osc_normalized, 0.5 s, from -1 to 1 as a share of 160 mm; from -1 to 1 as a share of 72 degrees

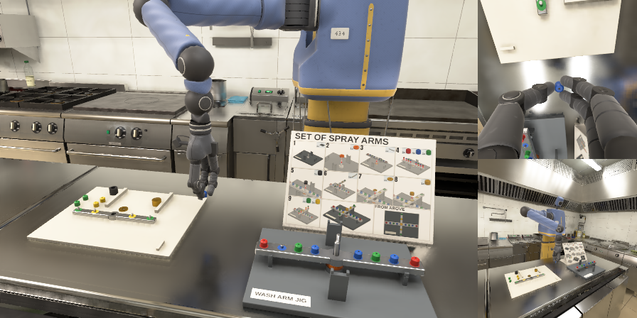R 710 -454 127, -1 0 -100, -98 19 1, 8, tips 0 -16 176, 15 14 178, -15 14 178. Base. Camera 1563 -193 565, -92 -17 -36, -18 98 0

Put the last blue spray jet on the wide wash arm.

[0.396, 0.634, 0.023, -0.001, -0.007, 0.058, 0.93, 0.000, 0.000, 0.000, 0.000, 0.000, 0.000, 0.000, 0.000, 0.000, 0.000, 0.000, 0.000]
